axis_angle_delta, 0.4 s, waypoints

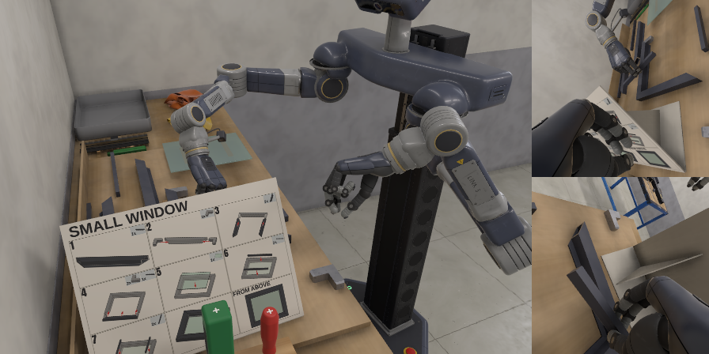R 569 -21 113, 31 11 -95, -34 94 0, 7, tips 16 37 123, 24 60 125, 6 57 125, -10 42 56, -22 41 51. L 399 298 259, 42 7 -90, -46 87 -15, 5, tips 15 -37 125, 24 -57 125, 6 -57 125, -10 -41 66, -21 -39 59. Base. Camera 844 847 749, -39 -76 -51, -89 46 -1

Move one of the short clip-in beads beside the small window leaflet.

right position: 10.8 8.2 -2.8; rotation: -0.01 -0.04 -1.00 23.4; gripper: 0.0; thumb: 0.0 1.4 -0.5; index: -0.1 -0.7 -0.3; middle: -0.1 -0.9 -0.4; ring: -0.1 0.0 0.1; little: 0.1 -0.1 0.1
left position: 0.0 0.0 0.0; gripper: 0.5; thumb: 0.0 0.1 0.0; index: 0.0 0.0 -0.1; middle: 0.0 0.0 -0.1; ring: 0.0 0.0 0.0; little: 0.0 0.0 0.0
